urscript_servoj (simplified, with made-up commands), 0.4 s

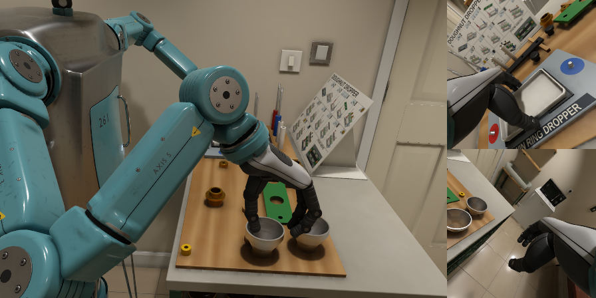R joints 40 49 -10 122 51 -101 27, 469 -322 224, -1 -1 -100, 100 8 -1, 42, tips 15 18 124, 21 75 125, 4 75 125. L joints 10 95 -39 110 49 -26 49, 402 482 41, -1 2 -100, -100 -4 1, 79, tips 16 1 125, 21 -93 125, 4 -93 125. Torso joints 350. Base. Camera 373 -751 532, 3 91 -41, 100 0 7
right: servoj([0.6983, 0.8534, -0.1709, 2.1330, 0.8899, -1.7661, 0.4654])
right: rq_move(144)
right: set_thumb([0.015, 0.018, 0.124])
right: set_index([0.021, 0.075, 0.125])
right: set_middle([0.004, 0.075, 0.125])
left: servoj([0.1735, 1.6520, -0.6831, 1.9152, 0.8499, -0.4516, 0.8509])
left: rq_move(45)
left: set_thumb([0.016, 0.001, 0.125])
left: set_index([0.021, -0.093, 0.125])
left: set_middle([0.004, -0.093, 0.125])
set_torso([0.350])
set_base([0.000, 0.000, 0.0000])

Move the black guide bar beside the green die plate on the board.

right: rq_move(143)
right: set_middle([0.004, 0.076, 0.125])
left: servoj([0.1779, 1.6851, -0.6768, 1.9341, 0.8826, -0.4512, 0.8453])
left: rq_move(23)
left: set_thumb([0.016, 0.003, 0.125])
left: set_index([0.022, -0.099, 0.125])
left: set_middle([0.004, -0.098, 0.125])
set_base([0.000, 0.000, -0.0001])
